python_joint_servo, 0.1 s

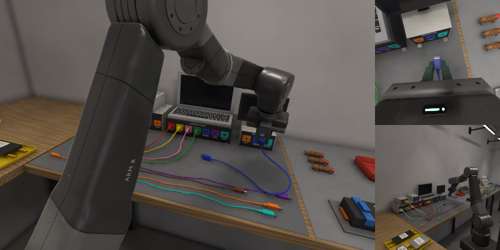R joints 9 35 67 9 54 -21, 683 -140 90, 43 6 -90, 14 -99 0, 19. Torso joints 312. Base. Camera 27 -227 392, 79 46 -40, 53 -85 6
arm.servo_j([0.164, 0.603, 1.174, 0.159, 0.936, -0.371])
arm.gripper.move(0.019)
torso.move(0.312)
base.move(0.000, 0.000, 0.000)

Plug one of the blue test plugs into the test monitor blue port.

arm.servo_j([0.153, 0.696, 1.099, 0.208, 0.936, -0.486])
arm.gripper.move(0.000)
